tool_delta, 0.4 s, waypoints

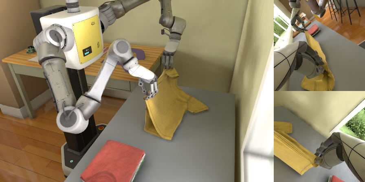R 22 499 776, 0 100 0, 92 0 -38, 0, tips 18 45 133, 25 60 136, 7 59 135, -11 53 131. L 148 514 1088, 0 100 0, 43 0 90, 0, tips 18 -45 133, 25 -60 135, 7 -61 135, -11 -56 132. Base. Camera 700, -3 53 85, 100 5 0

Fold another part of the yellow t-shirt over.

R501479524500500500500t501511496i498491497m500497499r500501500 L518500523500500500500t500491497i499508497m500505498r500499500 B500500500
